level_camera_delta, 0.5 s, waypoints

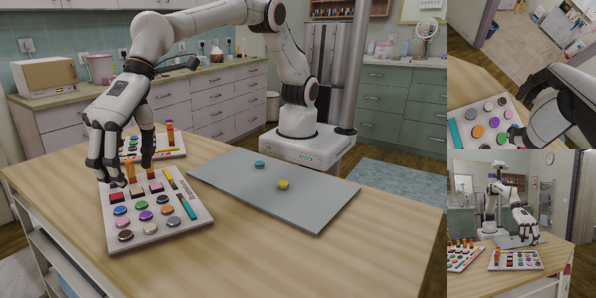R -201 282 550, 0 100 0, -49 0 -87, 60, tips 21 26 176, 34 107 178, 9 107 178, -14 57 92, -31 57 83. Base. Camera 421, -1 40 91, 100 3 0

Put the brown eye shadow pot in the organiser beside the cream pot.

R509455549501500499501t500500500i500499500m500500500r500500501l501499501
